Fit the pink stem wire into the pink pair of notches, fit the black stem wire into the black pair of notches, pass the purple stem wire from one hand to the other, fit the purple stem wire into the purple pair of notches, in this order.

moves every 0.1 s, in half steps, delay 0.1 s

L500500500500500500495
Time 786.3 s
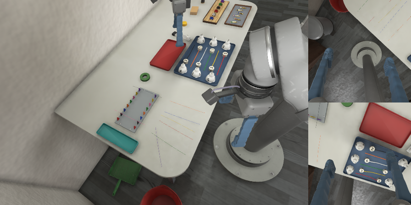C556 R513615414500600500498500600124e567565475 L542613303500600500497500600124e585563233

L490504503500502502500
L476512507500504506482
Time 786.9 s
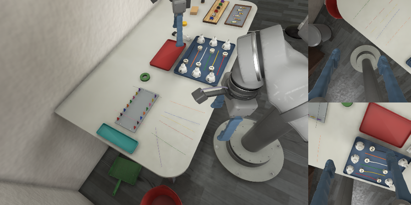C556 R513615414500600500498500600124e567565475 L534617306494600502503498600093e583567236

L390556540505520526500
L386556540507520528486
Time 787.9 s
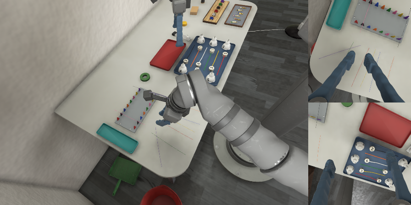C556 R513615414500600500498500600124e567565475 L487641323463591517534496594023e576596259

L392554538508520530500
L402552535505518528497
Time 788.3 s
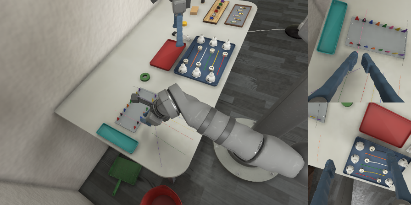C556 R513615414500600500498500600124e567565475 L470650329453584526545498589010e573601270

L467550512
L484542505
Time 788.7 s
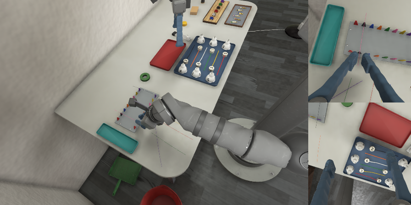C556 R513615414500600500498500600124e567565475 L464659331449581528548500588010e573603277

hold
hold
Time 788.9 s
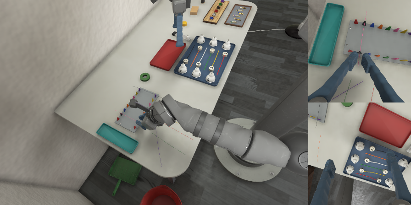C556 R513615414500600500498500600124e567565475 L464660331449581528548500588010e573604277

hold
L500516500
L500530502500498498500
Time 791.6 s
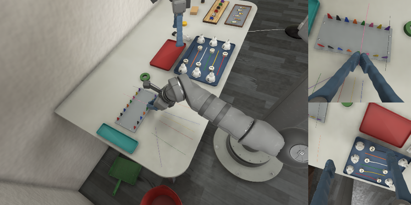C556 R513615414500600500498500600124e567565475 L476660352449582527547501588000e575609282

L509526514
L502520506
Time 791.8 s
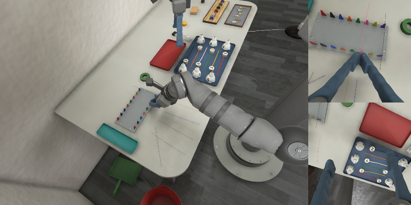C556 R513615414500600500498500600124e567565475 L478662355449582527547501588000e575610284

hold
L500504500
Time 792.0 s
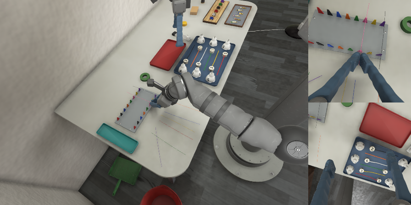C556 R513615414500600500498500600124e567565475 L478664355449582527547500588000e576611284

hold
hold
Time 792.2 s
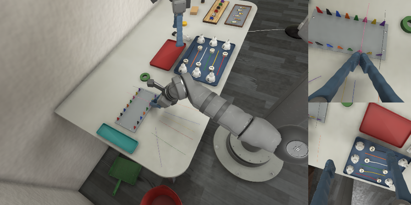C556 R513615414500600500498500600124e567565475 L478664355449582527547500588000e576611285

hold
L500506500
L500512500
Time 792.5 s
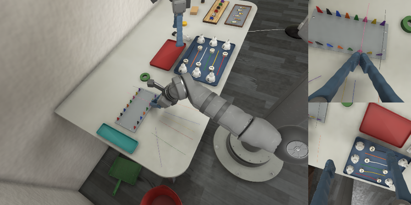C556 R513615414500600500498500600124e567565475 L478664355449582527547500588000e576611284

L500514500
L500512500
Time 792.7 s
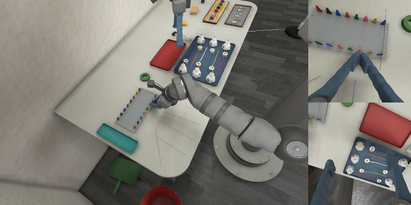C556 R513615414500600500498500600124e567565475 L478665355449582527547500588000e576611285

L500508500
L500504500
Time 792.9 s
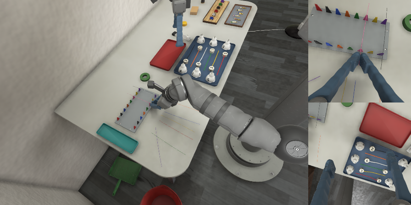C556 R513615414500600500498500600124e567565475 L478666355449582527547500588000e576611285

hold
hold
L500500500500500500510
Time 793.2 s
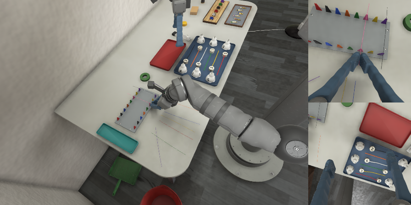C556 R513615414500600500498500600124e567565475 L478667355449582527547500588000e576612285

L500500500500500500504
hold
hold
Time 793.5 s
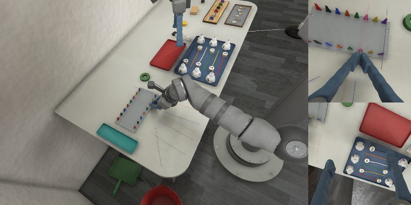C556 R513615414500600500498500600124e567565475 L478667355449582527547500588004e576612285

hold
hold
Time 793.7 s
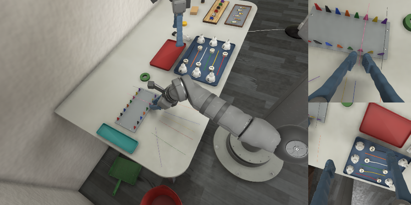C556 R513615414500600500498500600124e567565475 L478667355449582527547500588010e576612285

hold
L500484500
L502468502
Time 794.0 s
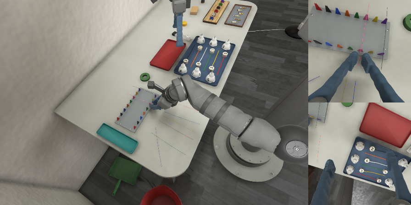C556 R513615414500600500498500600124e567565475 L478667355449582527547500588010e576612285

L509456516500502498500
L518460529500504498500
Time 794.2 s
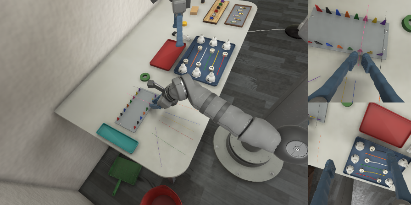C556 R513615414500600500498500600124e567565475 L478665355449582527547500588010e576611284

L527474549500508498500
L531490556500508498500
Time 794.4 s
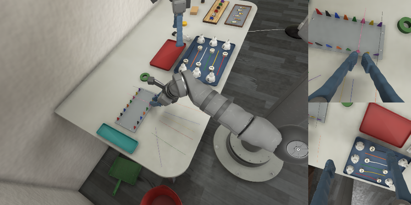C556 R513615414500600500498500600124e567565475 L479661357449582527548500588010e575610285

L529500553500508500500
L522504539
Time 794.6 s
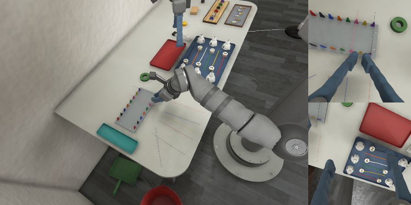C556 R513615414500600500498500600124e567565475 L482660362451582529550500587010e575610286

L513504521
hold
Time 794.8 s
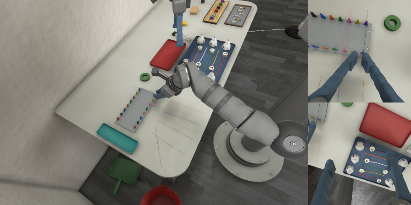C556 R513615414500600500498500600124e567565475 L484660366451582529551500586010e575611288

hold
hold
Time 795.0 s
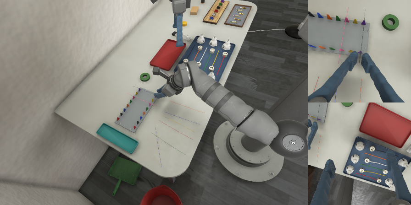C556 R513615414500600500498500600124e567565475 L485660367451582530552500586010e575611288

hold
L502514500500502500500
L502530502502502502500
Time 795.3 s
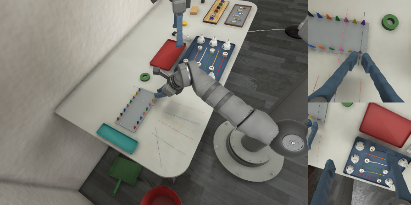C556 R513615414500600500498500600124e567565475 L485660367451582530552500586010e576611289

L502538500
L500536500
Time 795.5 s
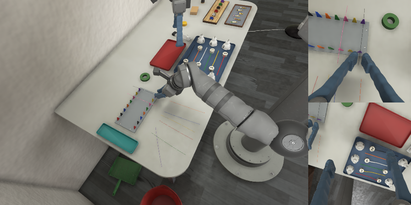C556 R513615414500600500498500600124e567565475 L485662367451582530552500585010e576612289

L500524500
hold
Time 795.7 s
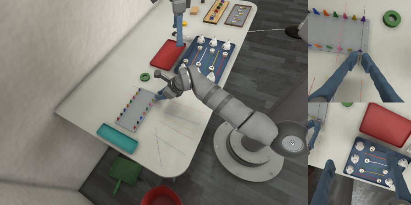C556 R513615414500600500498500600124e567565475 L485665367451581531552500585010e577613289

hold
L500500500500500500490
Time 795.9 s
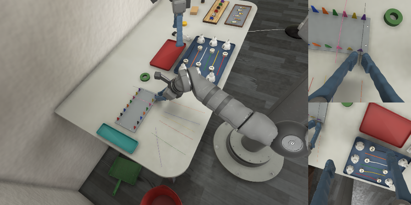C556 R513615414500600500498500600124e567565475 L485667367451581531552500585010e577614289

L500500500
hold
hold
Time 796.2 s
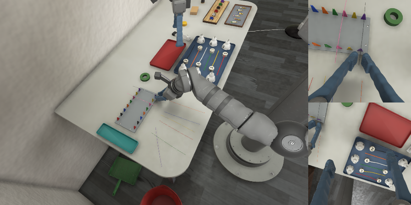C556 R513615414500600500498500600124e567565475 L485667367451581531552500585010e577614289

hold
hold
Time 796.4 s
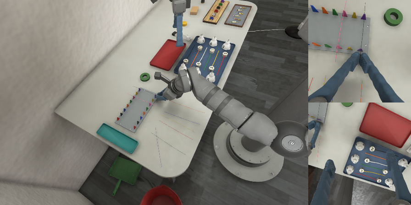C556 R513615414500600500498500600124e567565475 L485667367451581531552500585000e577614289

hold
hold
L500484500
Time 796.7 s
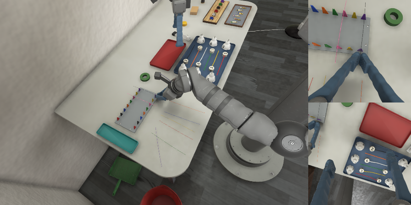C556 R513615414500600500498500600124e567565475 L485667367451581531552500585000e577614289

L498468496
L487458481
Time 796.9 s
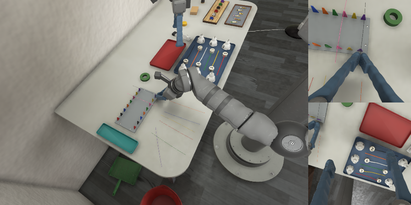C556 R513615414500600500498500600124e567565475 L485665367450581531552500585000e577613289

L476462459
L458474430
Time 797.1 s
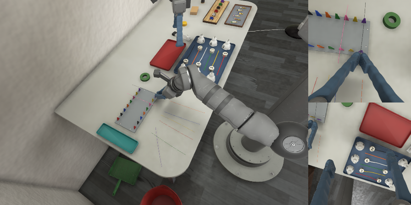C556 R513615414500600500498500600124e567565475 L484662366450581531552500585000e577613288

L445488405
L436496389
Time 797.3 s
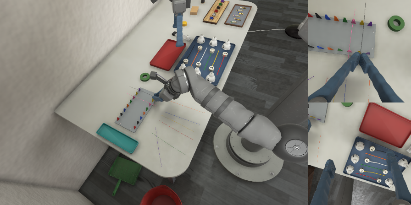C556 R513615414500600500498500600124e567565475 L481660360451581531552500585000e576611285

L432498385
L434498389
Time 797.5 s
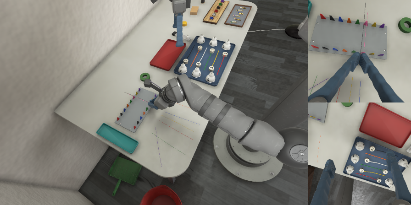C556 R513615414500600500498500600124e567565475 L475660350451581531553499585000e575609282

L441502397
L454508418
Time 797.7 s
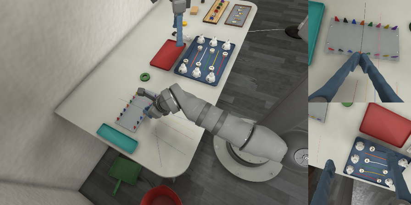C556 R513615414500600500498500600124e567565475 L470660341451582531553499585000e574607279

L467516442
L480524467
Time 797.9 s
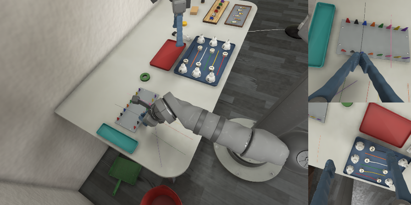C556 R513615414500600500498500600124e567565475 L466660334451581531553499585000e574605278

L491526484
L498520494
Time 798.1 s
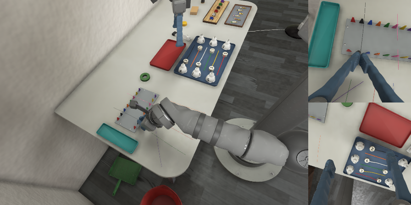C556 R513615414500600500498500600124e567565475 L464662331451581531553499585000e573605279

L500512498
hold
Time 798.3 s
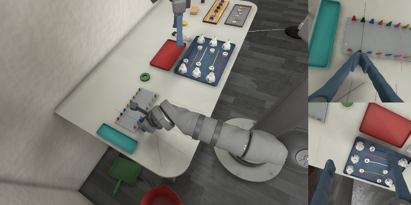C556 R513615414500600500498500600124e567565475 L464664331451581531552500585000e573605279

hold
hold
L500506502
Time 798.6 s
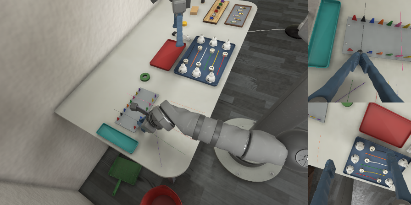C556 R513615414500600500498500600124e567565475 L464664331451581531552500585000e574605279

L500512502
L500514500
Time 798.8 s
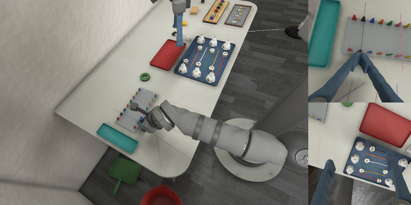C556 R513615414500600500498500600124e567565475 L464665331451581531552500585000e574605279

L500512500
L500508498
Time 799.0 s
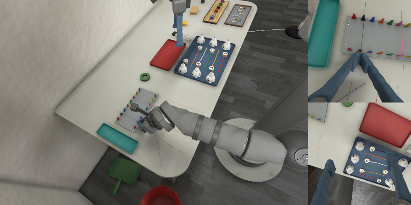C556 R513615414500600500498500600124e567565475 L464666331451581531552500585000e574606280

hold
L500502500
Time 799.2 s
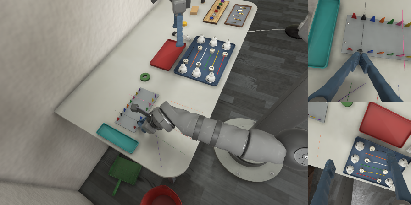C556 R513615414500600500498500600124e567565475 L464667331451581531552500585000e574606280

hold
hold
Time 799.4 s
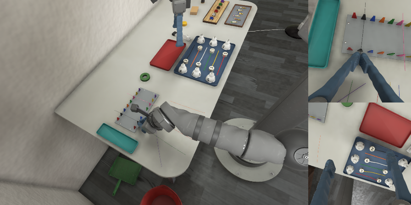C556 R513615414500600500498500600124e567565475 L464667331451581531552500585000e574606280

L500500500500500500510
L500500500500500500504
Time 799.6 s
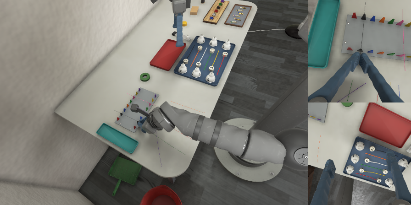C556 R513615414500600500498500600124e567565475 L464667331451581531552500585000e574606280

hold
hold
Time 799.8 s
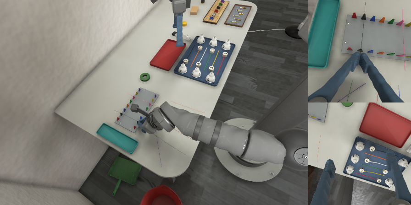C556 R513615414500600500498500600124e567565475 L464667331451581531552500585000e574606280

hold
hold
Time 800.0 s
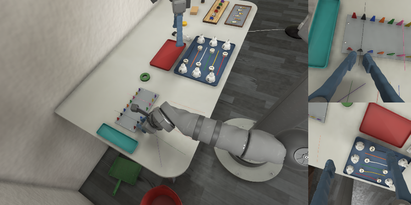C556 R513615414500600500498500600124e567565475 L464667331451581531552500585010e574606280

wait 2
R493506482496506500495 L500490500e496490492
R486516463494516498483 L500478500
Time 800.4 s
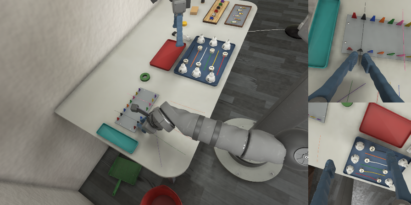C556 R513615414500600500498500600124e567565475 L464667331451581531552500585010e574606280

R476528431488528497500 L502462496500500498500
R467538406482538497475 L505454490498498496500
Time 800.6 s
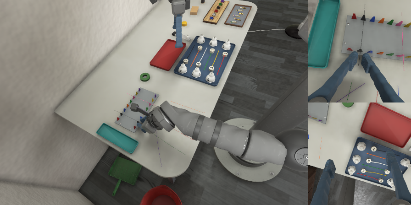C556 R511616410500600498503502600109e564566473 L464665331450581531552500585010e573605278

R460544388478544497500 L511456471494494492500
R458548378476548497487 L520468453491488484503
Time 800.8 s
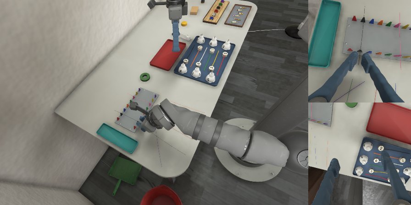C556 R509619404501600494511506599094e563567470 L464662330451582530552500585010e573604278

R455550372476550497500 L529486432487482479500
R455550372476552497487 L536498418485478473500
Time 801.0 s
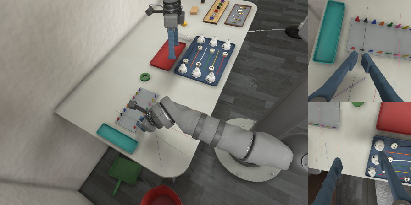C556 R506622394501599487525512596081e559570465 L466659327453584527550500587010e573602275

R453550372476552497500 L539504410480476471500
R453550372474552497487 L541508406480474469494
